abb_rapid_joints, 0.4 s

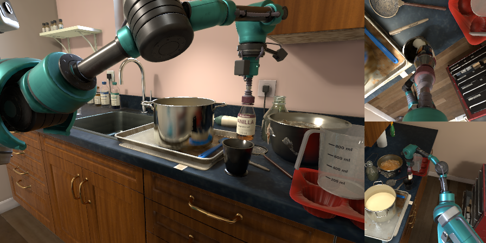R joints 21 119 -13 55 -59 97 1, 321 -594 1134, -1 0 -100, -61 -79 1, 0. Torso joints 425. Camera -253 -617 1201, 91 33 -24, 34 -94 0
MoveAbsJ [21.2,119.5,-12.8,54.6,-58.6,96.6,1.3], vmax, fine, tool0;
g_MoveTo 0.0;
Set_torso [424.8];

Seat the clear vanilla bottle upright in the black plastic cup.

MoveAbsJ [20.2,120.1,-11.3,58.4,-57.7,95.1,5.3], vmax, fine, tool0;
